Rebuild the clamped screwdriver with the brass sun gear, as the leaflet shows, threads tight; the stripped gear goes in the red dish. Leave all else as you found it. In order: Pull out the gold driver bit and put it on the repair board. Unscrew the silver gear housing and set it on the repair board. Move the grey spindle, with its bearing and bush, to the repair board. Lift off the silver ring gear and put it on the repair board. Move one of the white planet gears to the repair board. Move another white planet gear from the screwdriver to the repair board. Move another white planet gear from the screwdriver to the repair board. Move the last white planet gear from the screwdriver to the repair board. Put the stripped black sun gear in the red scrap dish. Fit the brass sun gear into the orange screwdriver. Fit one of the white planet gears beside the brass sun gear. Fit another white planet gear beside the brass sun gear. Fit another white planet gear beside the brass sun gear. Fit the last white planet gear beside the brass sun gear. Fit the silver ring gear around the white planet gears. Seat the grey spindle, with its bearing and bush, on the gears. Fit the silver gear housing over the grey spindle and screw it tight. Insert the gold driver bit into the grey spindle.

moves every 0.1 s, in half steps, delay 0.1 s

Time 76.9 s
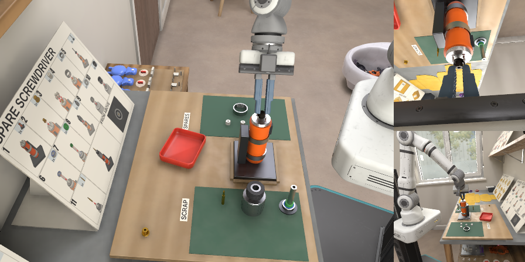C544 R534633410496582443600500493010e604523443

R480464505
R458484508
R438512511
R422538515
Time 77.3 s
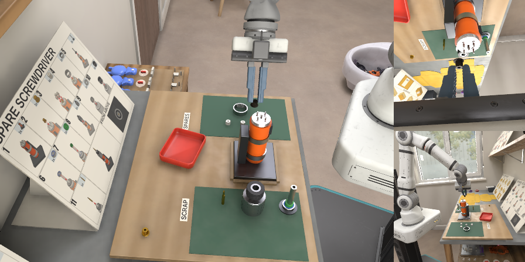C544 R527628412496582443600500493010e605523444

R417554517
R419562518
R423568516
R425572516
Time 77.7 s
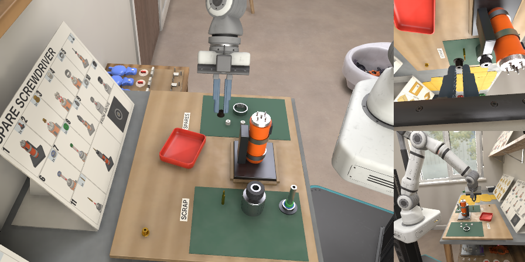C544 R510640416497582443600500494010e585530445

R427574515
R433576515
R441574512
R458562508
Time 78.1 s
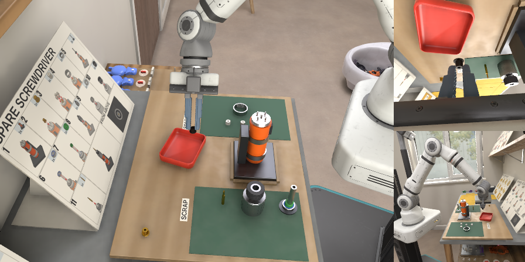C544 R495657419497582443600500494010e565542447

R477546506
R491522503
hold
hold
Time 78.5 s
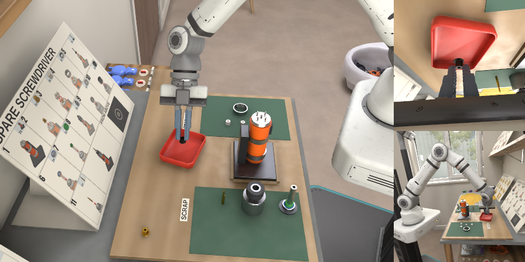C544 R490665420496582443600500493010e557550449

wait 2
R500500500
R500510500
R500526500
R500532500
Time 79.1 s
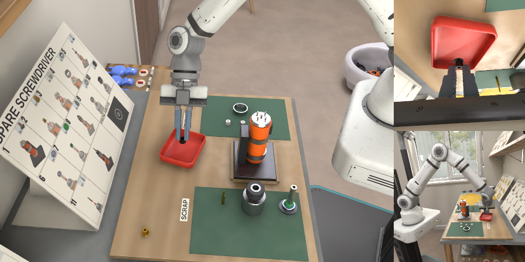C544 R490666420496582443600500493010e556550449

R500528500
R500520500
R500514500
hold
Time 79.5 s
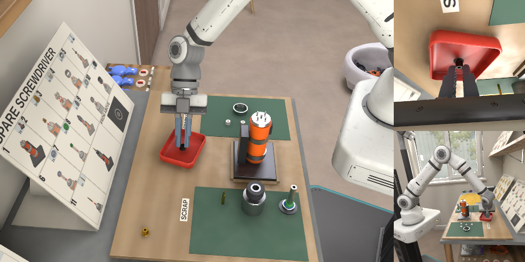C544 R490672420496582443600500493010e553554449

hold
R502502499499500498511
hold
R500502500500500500500
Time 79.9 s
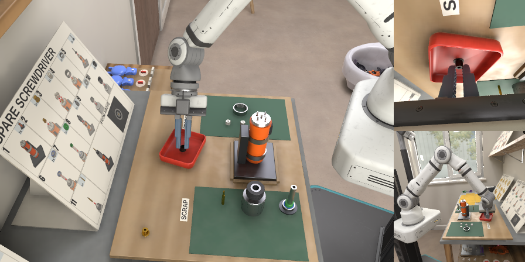C544 R490672420496582442600500493010e553554449

hold
hold
hold
R502488499
R502478499
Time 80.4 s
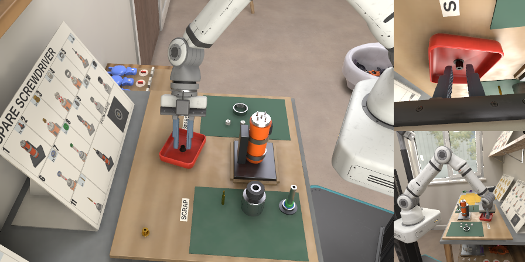C544 R490673420496582442600500493021e552554449

R500470500
R499468496500500500503
R495474485
R491484467500496500500
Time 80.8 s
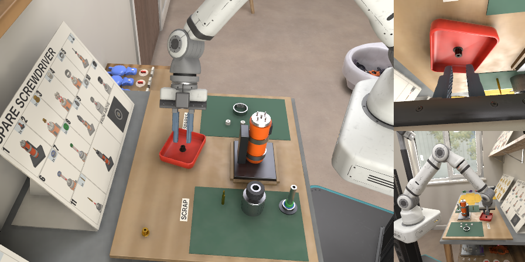C544 R490666419496582443600500493021e555551449

R484492442500494500500
R478496421500492500500
R474498407500488500500
R473500404500486500500
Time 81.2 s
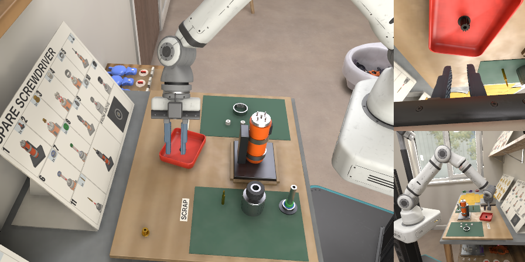C544 R485664405499582443600500499024e554552442

R474504401500486500500
R474504401500486500500
R472506402498486501500
R473508404498488501500
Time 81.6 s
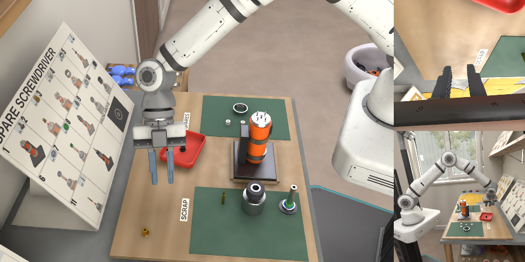C544 R479665384506582443600499510024e549560431

R476510407500488500500
R478510412500490500500
R481514435498494501500
R487514458498496501500
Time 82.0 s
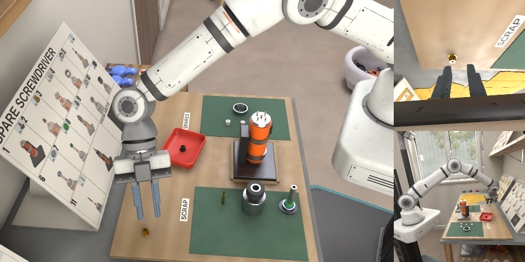C544 R473668364511582444598499518024e544570420

R493508481
hold
R500498500
hold
R500498500501502502500
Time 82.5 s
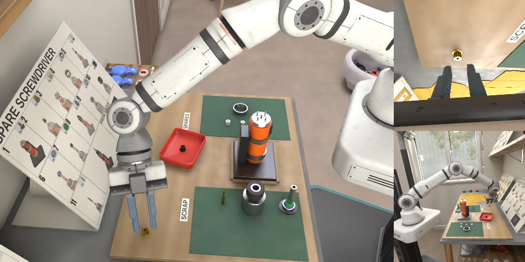C544 R472669361512582444598499519024e542575417

R501494502501512502500
R499490503500522500500
R496500501500532500500
R496514501500534500500
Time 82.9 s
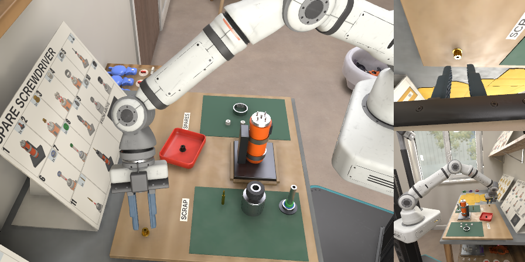C544 R472668361506582443599500511024e544572417

R500520500500522500500
R500520500
R500514500
R500508500500500500476
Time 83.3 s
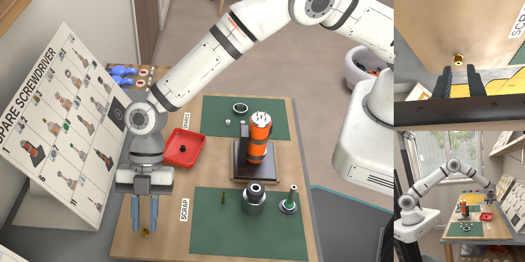C544 R471672361497582443600500494024e545570417

hold
R500502500
hold
hold
